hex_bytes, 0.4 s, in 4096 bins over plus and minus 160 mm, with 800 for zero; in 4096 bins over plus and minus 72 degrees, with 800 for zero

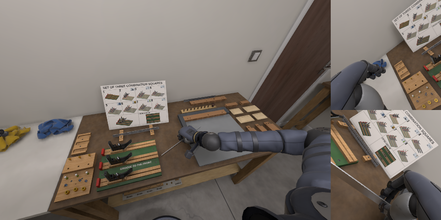R 97 583 385, -6 97 24, -60 -23 77, 0, tips 15 40 123, 24 52 125, 7 53 124, -10 43 56, -22 42 51. L -437 268 141, 0 100 0, 24 0 -97, 96, tips 15 12 123, 21 -106 124, 4 -106 125, -13 -107 122, -28 -104 102. Base. Camera 657, 0 68 74, 100 0 0

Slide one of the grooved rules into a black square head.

8577F47BD8A4839753FFF800800800800800800800800800800800800800800800800800800800800800000800800800800800800800800800800800800800800800800800800
